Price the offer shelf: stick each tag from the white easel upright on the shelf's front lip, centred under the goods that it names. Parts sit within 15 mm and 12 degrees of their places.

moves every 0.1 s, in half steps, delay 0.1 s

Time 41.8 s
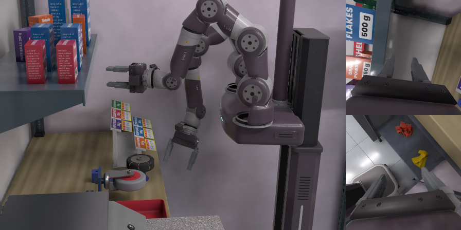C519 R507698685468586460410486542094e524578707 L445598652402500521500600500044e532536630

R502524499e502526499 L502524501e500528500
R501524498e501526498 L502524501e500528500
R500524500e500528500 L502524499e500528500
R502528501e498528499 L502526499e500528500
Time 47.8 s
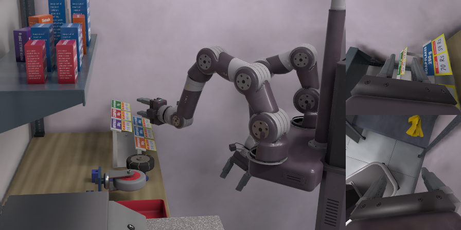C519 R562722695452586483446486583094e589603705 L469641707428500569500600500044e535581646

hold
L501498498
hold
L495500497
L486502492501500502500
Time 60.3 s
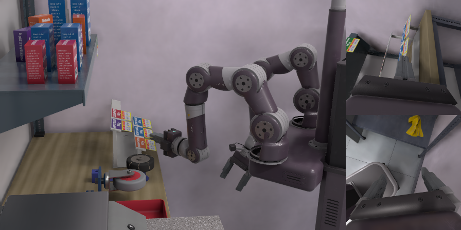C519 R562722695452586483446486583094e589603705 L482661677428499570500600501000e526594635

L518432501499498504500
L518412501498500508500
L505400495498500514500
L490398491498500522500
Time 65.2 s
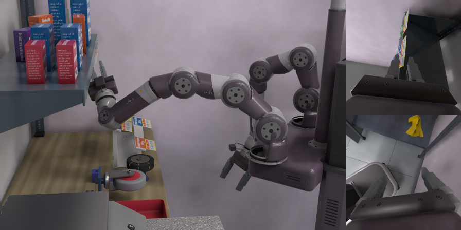C519 R562722695452586483446486583094e589603705 L435589660471438573405528486024e511591612

L537504479503502482500
L547504494503502474500
L553508504503504468500
L557514505503504466500
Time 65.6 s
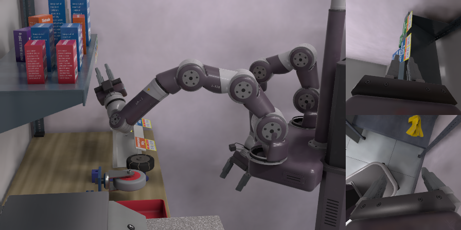C519 R562722694452586483446486583094e589603705 L442591656464441572409540487024e517583610

L557522503505504466520
L559530504505504466500
L560536502503502466500
L560542500503502466500
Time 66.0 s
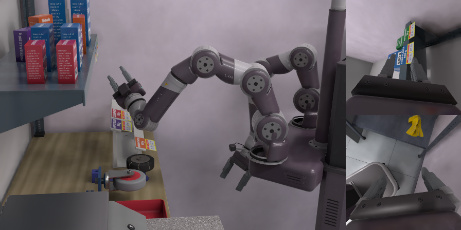C519 R562722695452586483446486583094e589603705 L454596656451450571423563491044e528574611

L563548498505502466500
L563554498505502466500
L563558498504502464500
L565564497504502464500
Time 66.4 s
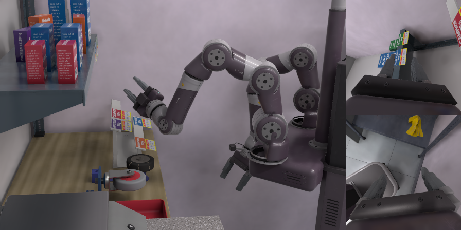C519 R562722695452586483446486583094e589603705 L468608655438464570445583494044e537568611

L566570495503502466500
L564574492503502466500
L564578492504502464500
L564584492504502464500
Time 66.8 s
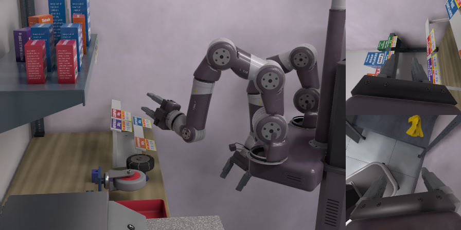C519 R562722695452586483446486583094e589603705 L480622654431478569466594496044e539569611

L560588491505502466500
L555594490504500468500
L544596489502500469500
L534594489502502476500
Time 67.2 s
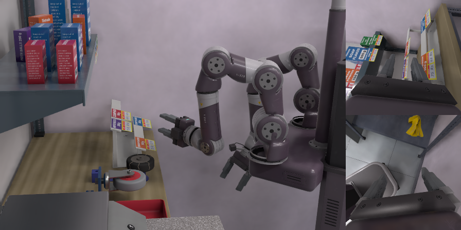C519 R562722695452586483446486583094e589603705 L494644652428496569494600500044e531580611

L522580489503500482500
L511558491501500488500
L505534495
hold
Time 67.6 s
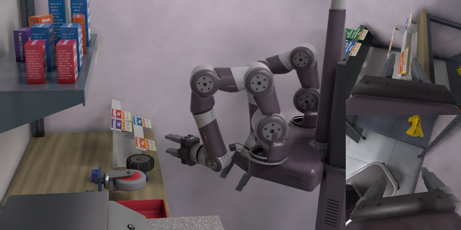C519 R562722695452586483446486583094e589603705 L498659650428503569506600502044e526591609

L502500501498500499500
hold
hold
L486496498500500500490
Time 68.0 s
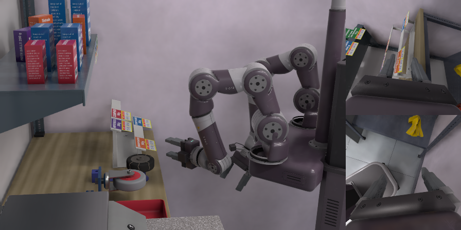C519 R562722695452586483446486583094e589603705 L498661649428504569507600501044e525592609

L470496496
L460498495
L458498495
L462498494
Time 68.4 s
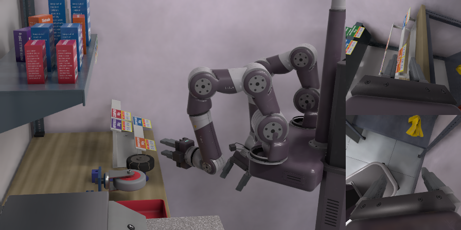C519 R562722695452586483446486583094e589603705 L491661649428504570507600501034e524591608

L472496495500498500500
L486496498
L498498499
hold
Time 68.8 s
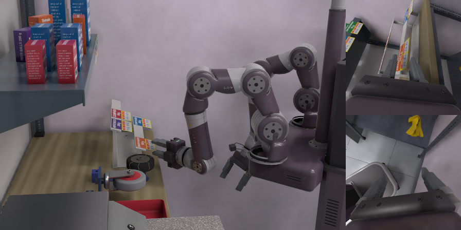C519 R562722695452586483446486583094e589603705 L485660648428504569507600501034e523590607

L502498499500500500466
L502498501
hold
L502498501
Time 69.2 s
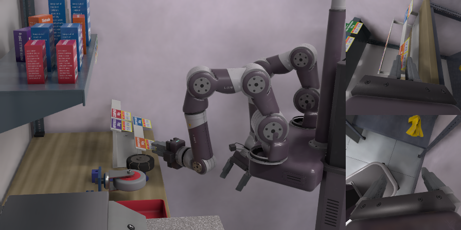C519 R562722695452586483446486583094e589603705 L485661648428504569507600501001e523590607

hold
hold
L506478500
L512456501499500502500
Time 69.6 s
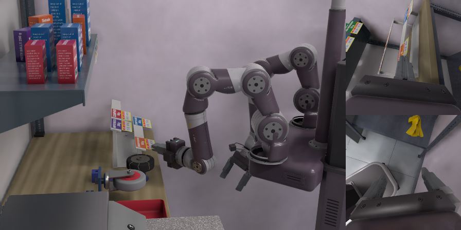C519 R562722695452586483446486583094e589603705 L486660648428504569507600501000e524588607

L518428501498500506500
L519408499499500510500
L506398493499500518500
L489396487497502526500
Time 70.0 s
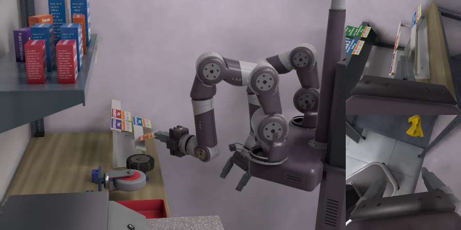C519 R562722695452586483446486583094e589603705 L489644648428501569502600500000e535573607

L472410482497502532500
L460428479497500534500
L456438478496500536500
L456440480498500537500
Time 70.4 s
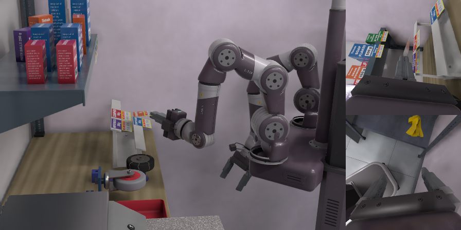C519 R562722695452586483446486583094e589603705 L483627644429488570481598498000e540568605

L458442480496500536500
L460442481496498536500
L462444481496498536500
L462448481496498536500
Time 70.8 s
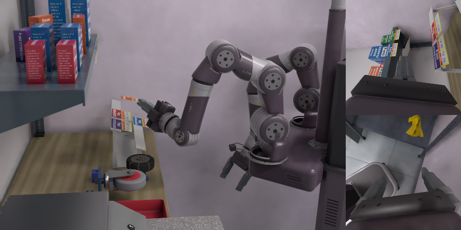C519 R562722695452586483446486583094e589603705 L473615640435471570455589495000e538569602

L463448484496498536500
L462450486497498534500
L464452486497498534500
L466454487497498534500
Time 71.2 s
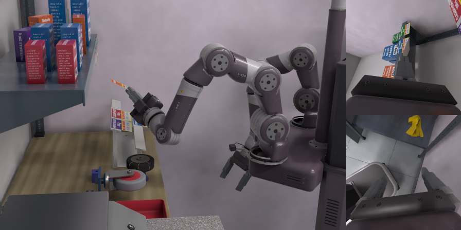C519 R562722695452586483446486583094e589603705 L464604637444457571432573492000e533571600

L466456487496498536500
L466458489496498536500
L463462490497496534500
L461466492496496532500
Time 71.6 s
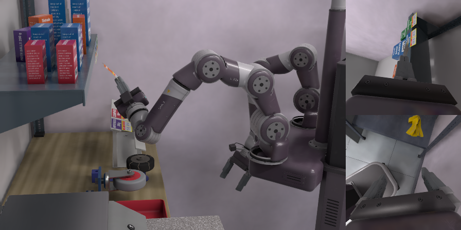C519 R562722695452586483446486583094e589603705 L455593634459444572413549489000e525578598

L456474494497498528500
L452484493498498522500
L454492494498498514500
L464494496500498508500
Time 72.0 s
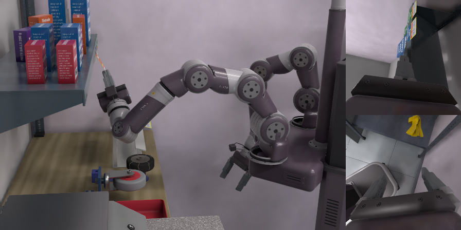C519 R562722695452586483446486583094e589603705 L445589632470439573406531487000e518584598

L482496499501498504500
hold
hold
L498498499
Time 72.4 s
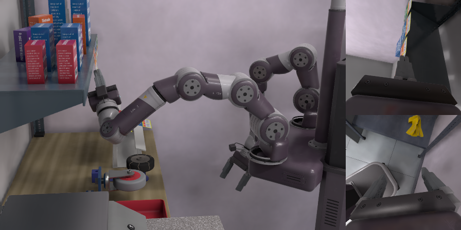C519 R562722694452586483446486583094e589603705 L440588632472438573405527487000e514589597

L490498497
L490498497
L494498498
L496498499
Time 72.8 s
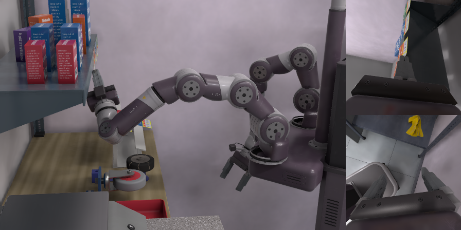C519 R562722695452586483446486583094e589603705 L438588631472438573405527487000e513590597

hold
L496498499
hold
L496498499501498498524
hold
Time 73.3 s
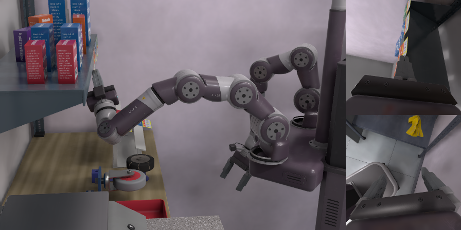C519 R562722695452586483446486583094e589603705 L438588631473438574404527487000e513591597

hold
hold
L505496497
L510498484
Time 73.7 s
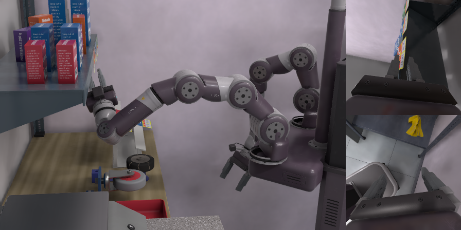C519 R562722694452586483446486583094e589603705 L437589631472438573405527486024e513591597

L515502469
L522504465500502494500
L529504470502502486500
L539502488504502478500
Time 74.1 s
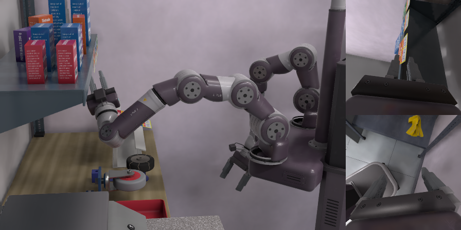C519 R562722694452586483446486583094e589603705 L441590624470439573406531487024e516588593

L547502502504502470500
L549506511504502468500
L548510515505502466520
L543516516505502466500
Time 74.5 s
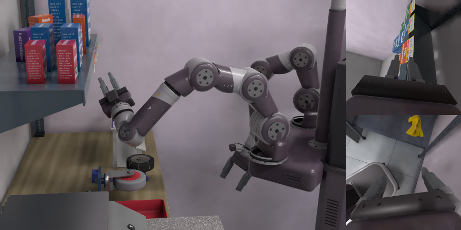C519 R562722695452586483446486583094e589603705 L449591624459444571414549489024e523579594

L543518518503502466500
L542522520503502466500
L540526521505500466500
L537530524505500466500
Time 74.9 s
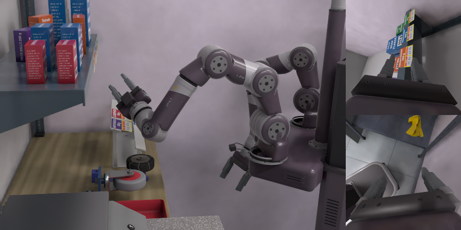C519 R562722695452586483446486583094e589603705 L458596628445454570430571491044e533571597

L537534524505500466500
L535536524505498466500
L532540527505498466500
L530544527505498466500
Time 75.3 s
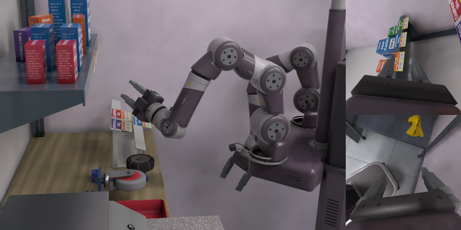C519 R562722695452586483446486583094e589603705 L466605634432469567454588494044e542565601

L530546527503498466500
L530550529503498466500
L530554529505498466500
L528564526505498466500
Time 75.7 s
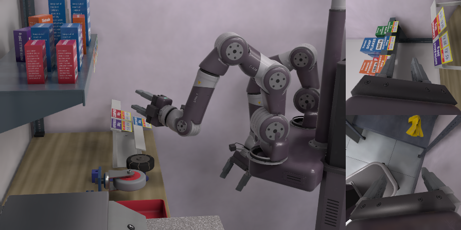C519 R562722695452586483446486583094e589603705 L471614639426483565475597497044e545563604

L524574525505498466500
L518582524504498470500
L513584522502498476500
L507568514500500484500
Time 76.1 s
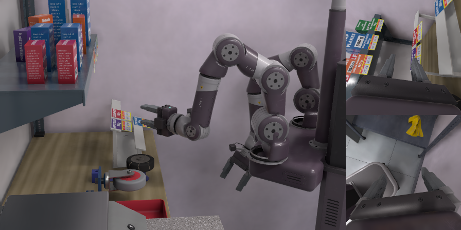C519 R562722695452586483446486583094e589603705 L477633645422501563502600501044e539568608

L502546507501500490500
L502522501
hold
hold
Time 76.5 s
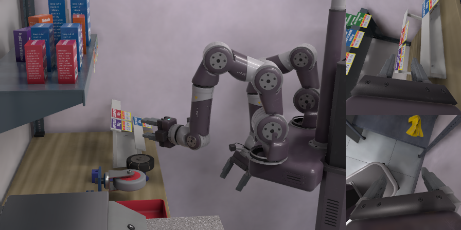C519 R562722695452586483446486583094e589603705 L477642647422506563509600501044e535571609

hold
L486498498500500500490
L469498498
L459498497
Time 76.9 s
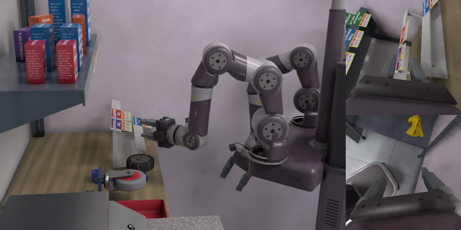C519 R562722695452586483446486583094e589603705 L474642646422506563509600501034e535572609

L457498497
L462498496
L474498497
L488496499
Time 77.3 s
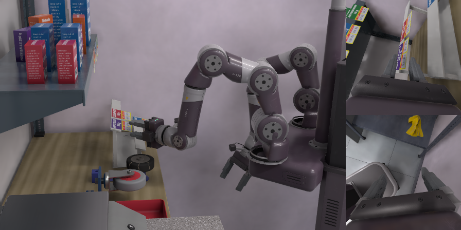C519 R562722695452586483446486583094e589603705 L465642646422506563509600501034e531573608

hold
L502498499
L502498499499500502466
hold
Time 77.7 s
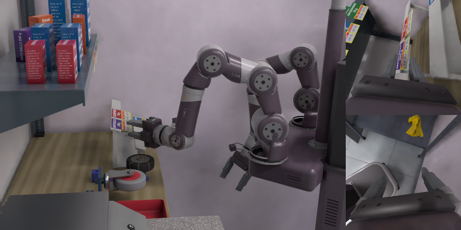C519 R562722695452586483446486583094e589603705 L464642646422506563509600501034e531573608

L502498501500500500500
hold
hold
hold
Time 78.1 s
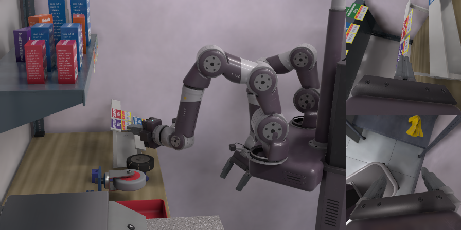C519 R562722695452586483446486583094e589603705 L464642646422506563509600501000e531574608

L504476499499500502500
L508452494500500506500
L512436478498500516500
L510428461497500526500
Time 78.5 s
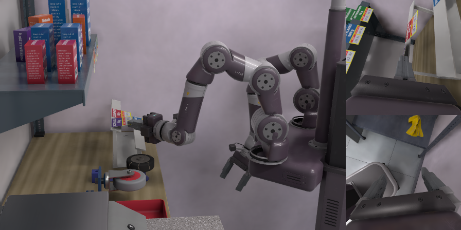C519 R562722695452586483446486583094e589603705 L465633643422502563503600500000e536569607

L506434448497500532500
L504444441497500534500
L502448438496500536500
L502450438496500538500
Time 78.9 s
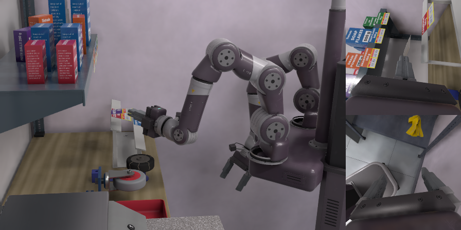C519 R562722695452586483446486583094e589603705 L466622633423487563481598498000e538567601

L502452440496500538500
L499452444496500536500
L498454448496500536500
L495454451496498538500
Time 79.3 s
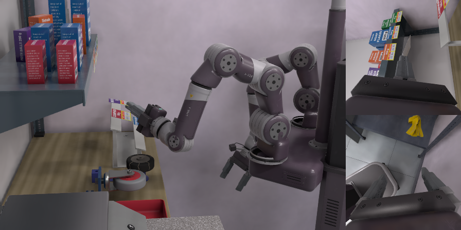C519 R562722695452586483446486583094e589603705 L466610618431466564451587494000e537571592

L492454454496498538500
L489454456496498536500
L488454460496498536500
L485456463496498536500
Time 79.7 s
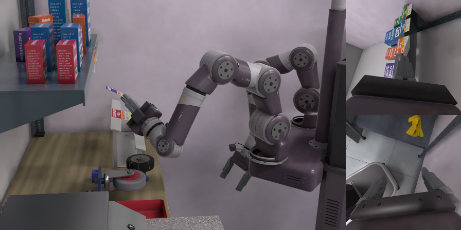C519 R562722694452586483446486583094e589603705 L463602609441452565432572491000e534574588

L482458468498498537500
L476458473498498537500
L471460478496498536500
L463464482495498534500
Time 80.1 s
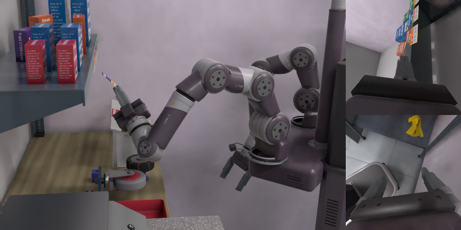C519 R562722694452586483446486583094e589603705 L457592602458438566412547489000e526581583

L456474486497498528500
L451482489498498522500
L454488494500498516500
L462494496501498511500
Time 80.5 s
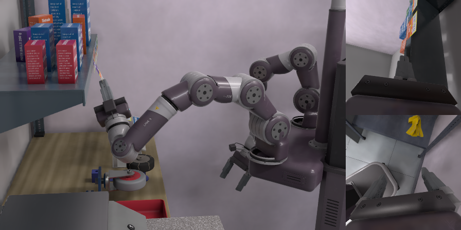C519 R562722694452586483446486583094e589603705 L446588599470433568405529487000e517591581

L480498499501498504500
hold
L501496502
hold
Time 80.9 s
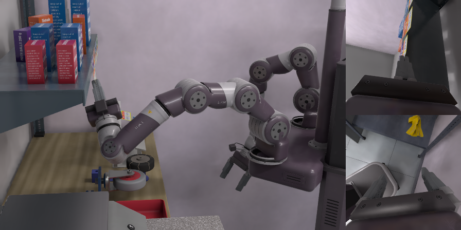C519 R562722694452586483446486583094e589603705 L444588599471432568405527487000e515594581

hold
hold
L498496499
L494496498
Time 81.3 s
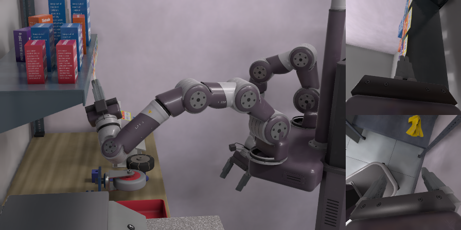C519 R562722694452586483446486583094e589603705 L443588599471432567405528487000e515594581

L492498498
L492498498
L494498498500498500500
hold
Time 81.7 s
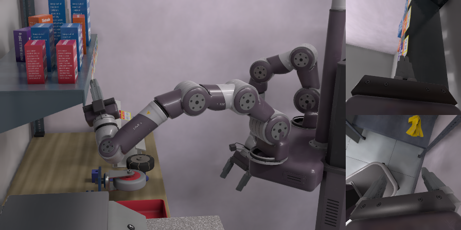C519 R562722695452586483446486583094e589603705 L442588599472432568405527487000e514596581

hold
L496498499501498498524
hold
Re498500499 L498502499e504506501
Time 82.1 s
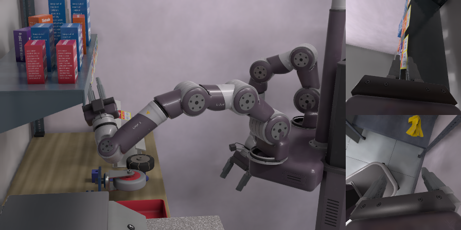C519 R562722695452586483446486583094e589603705 L441587599472432568404526487023e514596581

hold
L505498491
L513500475
L520504464501500496500
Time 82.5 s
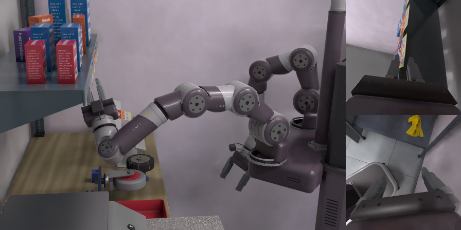C519 R562722695452586483446486583094e589603705 L441588597471432567405527487024e514597581

L528504466503500490500
L537504485503502482500
L545504508503502472500
L552508529505500466500
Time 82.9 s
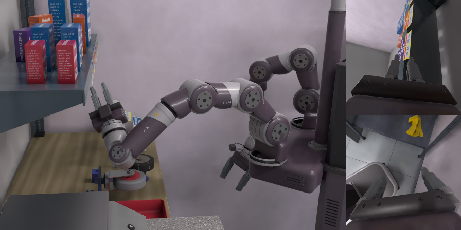C519 R562722694452586483446486583094e589603705 L449590592461435566410541488024e522589579

L554516544506500464500
L554526560507500467520
L553534572507498467500
L549538580506496469500
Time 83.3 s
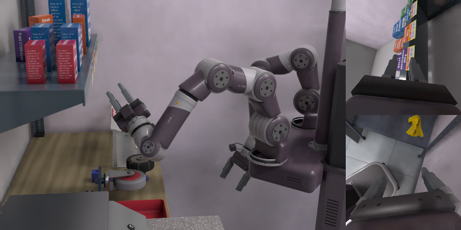C519 R562722694452586483446486583094e589603705 L459595602446443562422562489044e530579584

L547540585506496471500
L544542591506496471500
L540544591507496475500
L538544591506494477500
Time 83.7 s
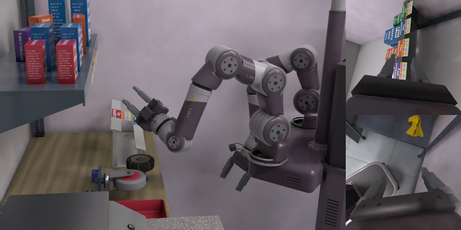C519 R562722695452586483446486583094e589603705 L468604621431453556439579490044e538572595

L536546590506494477500
L535546592506494479500
L533546592506494479500
L532546589506494479500
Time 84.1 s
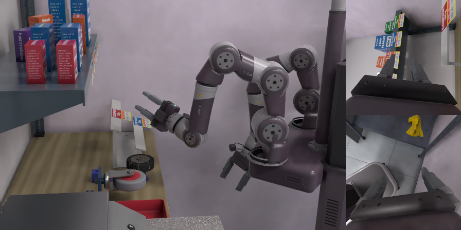C519 R562722695452586483446486583094e589603705 L475615641421463549454588492044e540571608

L532546589505494481500
L532548589505492481500
L530550589505492481500
L528550588505494481500
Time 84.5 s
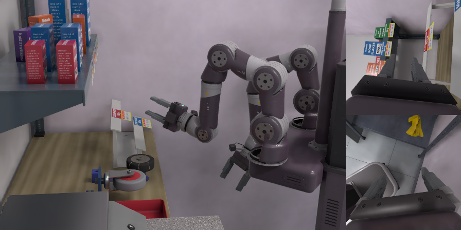C519 R562722695452586483446486583094e589603705 L482627663413475542470595494044e544575631

L528552588505494481500
L526554588505494481500
L525556585505494481500
L523560585505494481500
